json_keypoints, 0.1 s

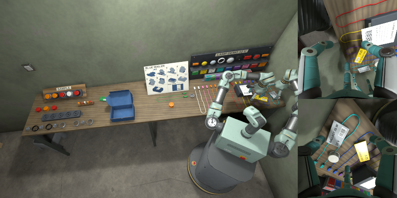R 653 -178 936, 0 0 -100, -70 71 0, 120, tips 0 -68 147, 59 34 147, -59 34 147. L 484 -15 998, 0 1 -100, 65 76 0, 80, tips 0 48 147, 41 -24 146, -42 -24 147. Base. Camera -584 263 2238, 43 35 -83, 49 -86 -10
{"right": {"points": [653.3, -178.6, 1056.1, 702.2, -228.2, 935.8, 603.6, -128.4, 936.4], "thumb": [0.0, -68.3, 146.8], "index": [59.0, 34.0, 146.8], "middle": [-58.9, 34.2, 147.0]}, "left": {"points": [484.3, -15.8, 1117.9, 516.6, 22.6, 998.0, 451.4, -52.7, 997.8], "thumb": [0.0, 47.8, 146.8], "index": [41.0, -24.0, 146.4], "middle": [-41.6, -24.0, 146.8]}, "base": [0.0, 0.0, 0.000]}

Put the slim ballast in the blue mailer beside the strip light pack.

{"right": {"points": [657.1, -178.5, 1030.8, 708.9, -230.1, 910.6, 605.5, -126.1, 910.9], "thumb": [0.0, -71.6, 146.8], "index": [61.7, 35.7, 146.8], "middle": [-61.7, 36.0, 147.0]}, "left": {"points": [484.2, -16.0, 1118.0, 519.6, 26.1, 998.2, 448.1, -56.4, 997.8], "thumb": [0.0, 52.4, 146.8], "index": [45.2, -26.2, 146.4], "middle": [-46.1, -26.2, 146.8]}}
